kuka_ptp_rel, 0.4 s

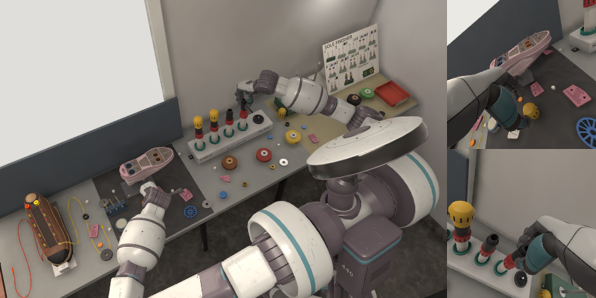R joints 70 40 -50 102 36 -80 46, 787 -183 235, 0 -1 -100, 100 0 0, 22, tips 22 38 153, 34 81 154, 8 81 154. L joints 33 69 -37 118 31 -58 58, 597 394 94, 1 0 -100, -99 -13 -1, 53, tips 21 -21 153, 34 -95 155, 9 -95 154. Torso joints 512. Base. Camera -110 476 1403, 50 -30 -81, -51 -86 1

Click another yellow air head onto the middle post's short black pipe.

R: PTP_REL {A1 -0.83, A2 0.20, A3 -0.10, A4 0.44, A5 -0.92, A6 0.76, A7 0.45}
R: GRIP(7.9)
L: PTP_REL {A1 -0.63, A2 -0.99, A3 -0.37, A4 -1.02, A5 -1.29, A6 0.73, A7 0.06}
L: GRIP(53.2)
